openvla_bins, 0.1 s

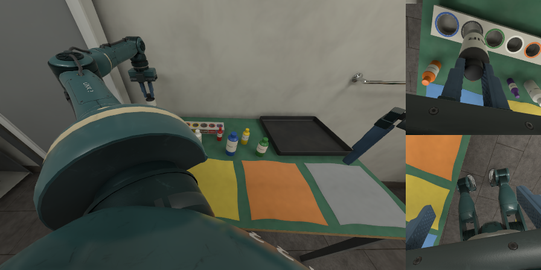R 273 70 179, 0 75 66, 50 57 -65, 110. L -272 -204 682, 1 75 66, 100 -1 0, 23. Base. Head 60 41. Camera 520, 0 -75 -66

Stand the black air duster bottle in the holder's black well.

128 128 128 128 128 128 255 127 132 132 128 128 128 1 128 128 128 128 128
